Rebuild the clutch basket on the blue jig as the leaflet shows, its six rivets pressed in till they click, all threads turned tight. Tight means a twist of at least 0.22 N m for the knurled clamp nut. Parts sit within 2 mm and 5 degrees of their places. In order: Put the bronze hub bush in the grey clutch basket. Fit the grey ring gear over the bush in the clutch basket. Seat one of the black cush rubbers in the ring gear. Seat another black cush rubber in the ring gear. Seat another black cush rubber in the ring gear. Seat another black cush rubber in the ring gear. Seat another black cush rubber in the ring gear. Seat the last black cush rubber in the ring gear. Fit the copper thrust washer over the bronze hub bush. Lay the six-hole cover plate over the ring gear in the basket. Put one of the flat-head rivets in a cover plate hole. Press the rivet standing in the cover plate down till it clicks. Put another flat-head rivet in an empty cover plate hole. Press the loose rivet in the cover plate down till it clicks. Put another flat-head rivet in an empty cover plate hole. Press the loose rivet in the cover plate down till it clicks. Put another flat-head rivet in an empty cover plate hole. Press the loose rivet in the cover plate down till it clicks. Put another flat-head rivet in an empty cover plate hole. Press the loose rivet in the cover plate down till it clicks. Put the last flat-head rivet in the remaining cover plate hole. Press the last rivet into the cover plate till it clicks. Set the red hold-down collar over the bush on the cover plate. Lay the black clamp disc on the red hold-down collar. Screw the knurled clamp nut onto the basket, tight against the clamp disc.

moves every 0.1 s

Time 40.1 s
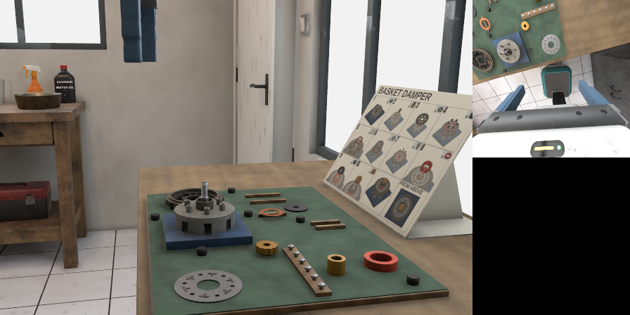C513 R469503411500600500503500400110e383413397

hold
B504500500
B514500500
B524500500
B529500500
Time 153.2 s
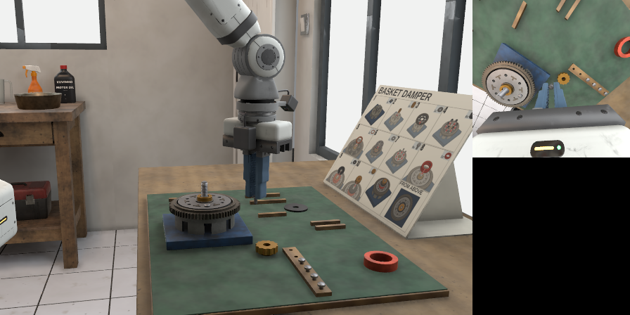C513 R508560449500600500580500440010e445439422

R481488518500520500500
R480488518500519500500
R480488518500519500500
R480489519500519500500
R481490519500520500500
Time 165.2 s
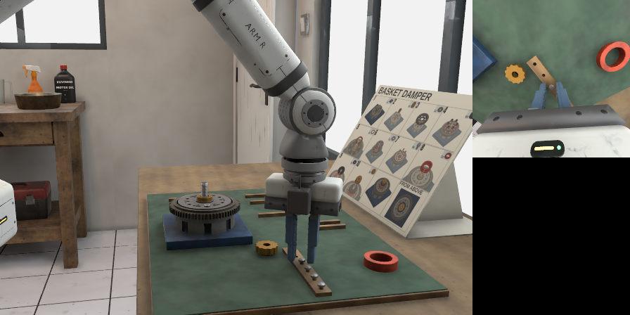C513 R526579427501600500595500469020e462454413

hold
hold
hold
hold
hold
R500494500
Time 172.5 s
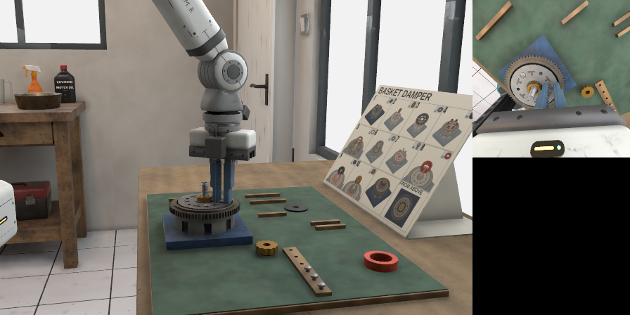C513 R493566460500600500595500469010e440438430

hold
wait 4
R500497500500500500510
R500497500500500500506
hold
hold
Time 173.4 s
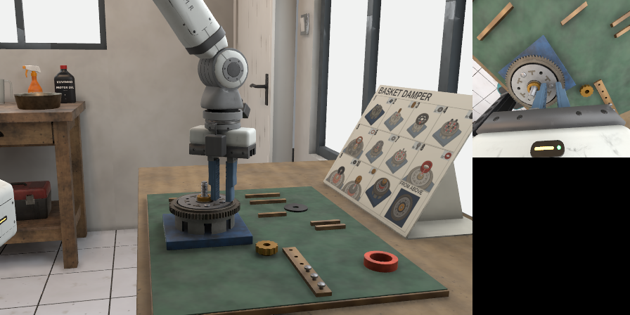C513 R493565460500600500595500469018e439437430

hold
hold
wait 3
R501495499
R503490495
R512489485
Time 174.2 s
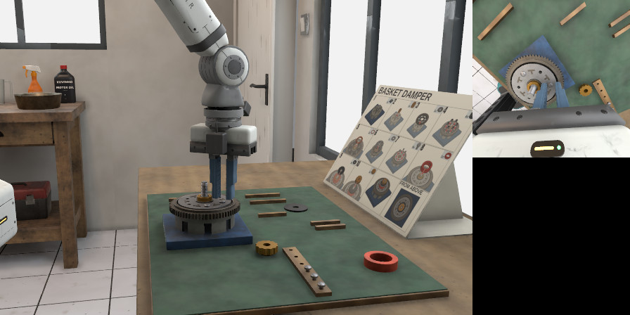C513 R494563460500600500595500469016e439437429

R522493473500500500504
R529500465
R532505461
R533508459
R534510458
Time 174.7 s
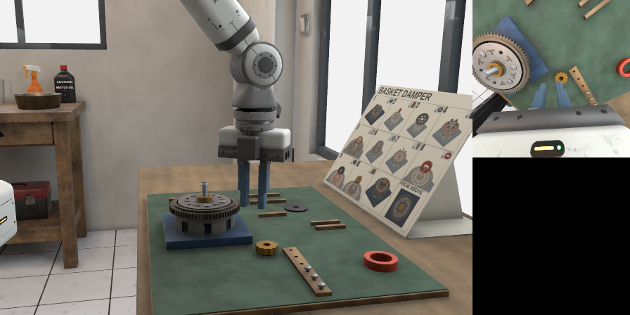C513 R509563442500600500595500469020e447440420

R533511459
R532512461
R529513464
R525513469
R517513480
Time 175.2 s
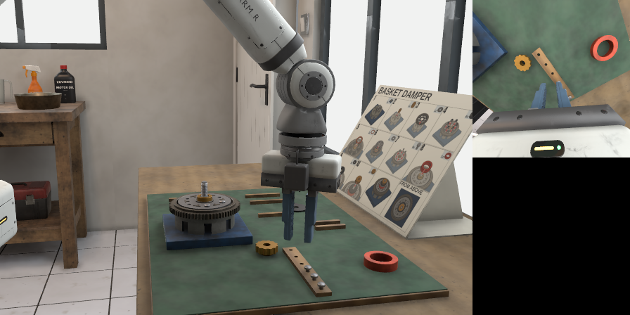C513 R525570423500600500595500469020e458449411

R508512490
R502507497
hold
hold
hold
hold
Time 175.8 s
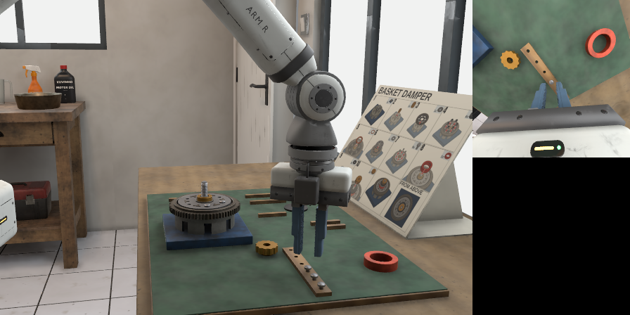C513 R527573420500600500595500469020e460451409

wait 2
R500505499
R500511499
R500514500
R500513500
R500508500
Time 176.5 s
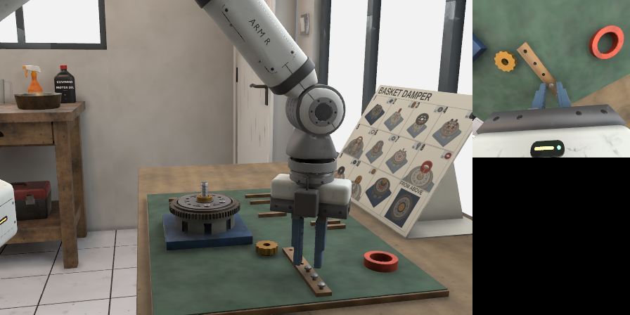C513 R527578420500600499595500469020e462454410

hold
hold
R499499500500500500480
hold
hold
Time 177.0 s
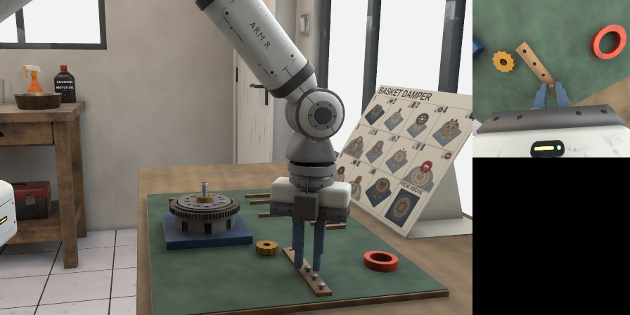C513 R527579420500600500595500469012e463454410

R500500500
hold
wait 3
R500494500
R499487501
R493477507
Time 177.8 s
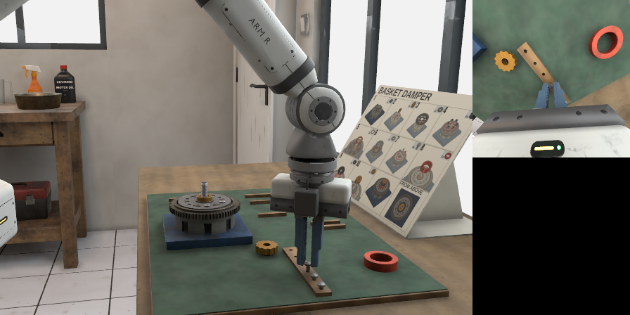C513 R527577420500600500595500469010e462453410

R485471514
R477470521
R471473527
R467477531
R464479533
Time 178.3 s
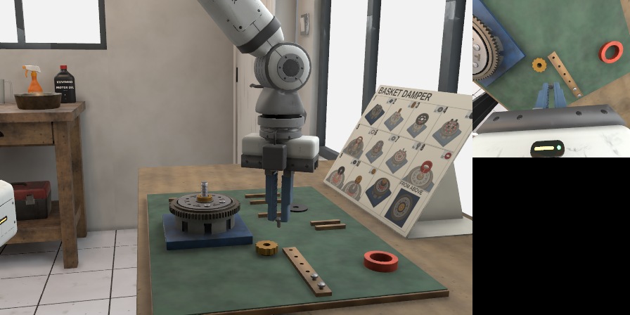C513 R517564430500600499595499469010e449440414

R463481533
R463481533
R463482534
R463482534
R463483534
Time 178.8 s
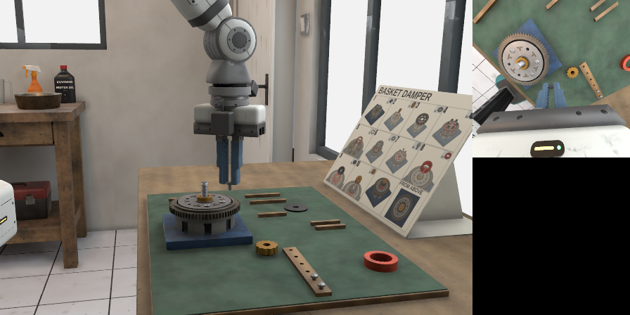C513 R495553449500600499595499469010e434430421

R463487534
R464497533
R468508530
R478522521
R488531512
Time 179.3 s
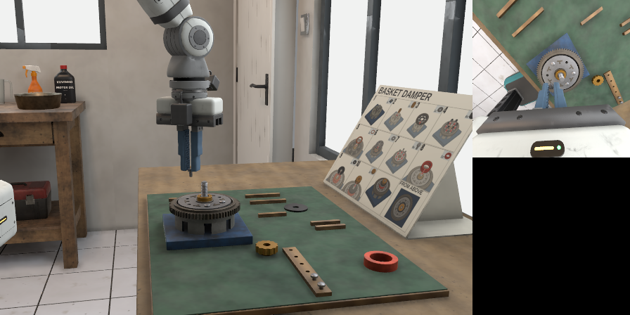C513 R479552464500600499595499469010e426428428

R496528505
R499518501
R499508499
hold
R500500500
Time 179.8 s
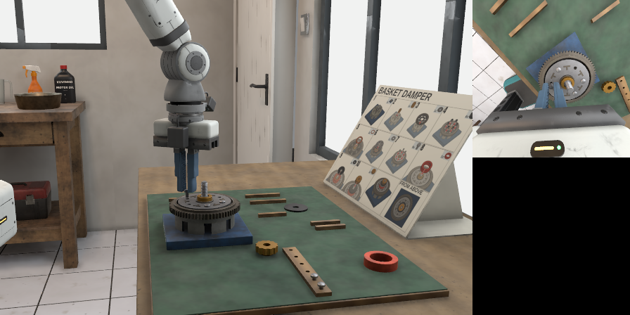C513 R476562466500600500595500469010e429432431

hold
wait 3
R500503500
R500506500
R500507500
R500507500
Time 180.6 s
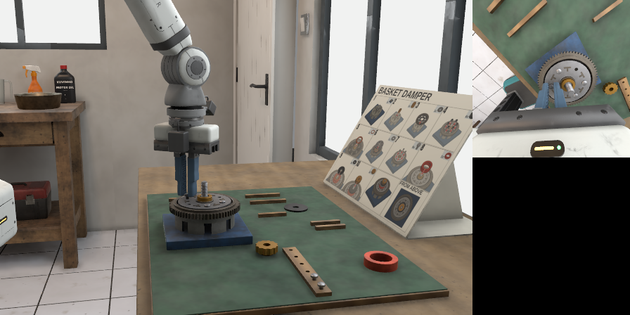C513 R477564466500600500595500469010e430433432

R500505500
R500502500500500500510
R500500500500500500505
hold
hold
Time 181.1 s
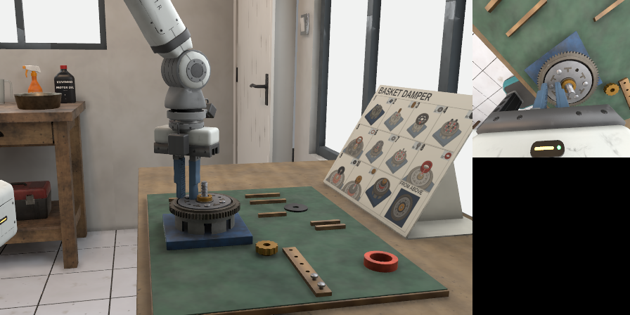C513 R477566466500600500595500469015e431433433

hold
R500497500
R500494500
hold
hold
hold
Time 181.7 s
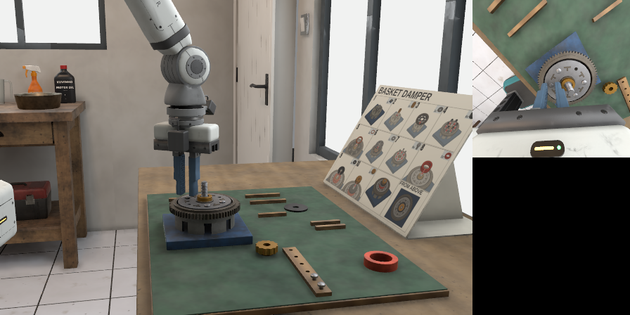C513 R477564466500600500595500469015e430432432

R500500500500500500492
hold
hold
hold
hold
hold
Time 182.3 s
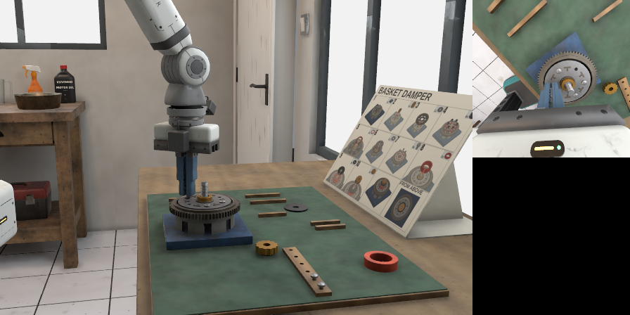C513 R477564466500600500595500469004e430432432

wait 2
R500503500
R500509500
R500510500
hold
R500505500500500500500
